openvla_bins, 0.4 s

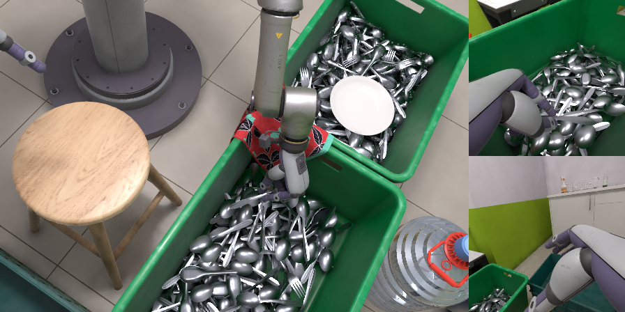R -334 -99 656, 52 69 50, -33 71 -63, 106, tips 16 -12 136, 28 115 137, 6 116 138, -18 116 134. L 78 92 1047, -53 44 73, -59 -81 6, 0, tips 16 -39 138, 23 -56 139, 5 -33 87, -11 -29 77. Camera 1363, 13 -40 -91

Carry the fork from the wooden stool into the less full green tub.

128 128 128 128 128 128 255 128 128 128 128 128 128 128 128 128 128 128 128 128 121 168 138 145 127 0 128 128 128 128 128 128 128 128 128 128 128 128
